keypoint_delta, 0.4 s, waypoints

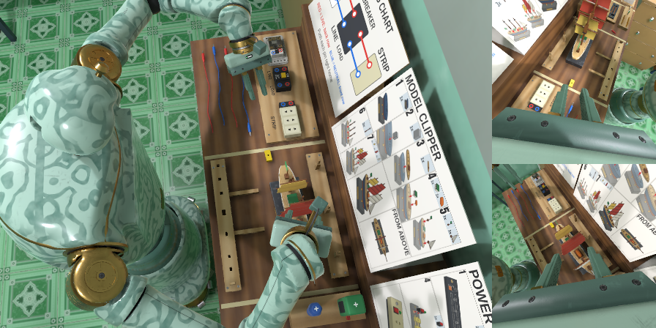R 96 891 223, 16 81 56, 97 -3 -23, 51. L 1 988 596, 26 75 -61, -92 1 -38, 24. Base. Camera 1225, -3 93 37, 100 3 0

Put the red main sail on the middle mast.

R479497440539473533530476508 B500500500
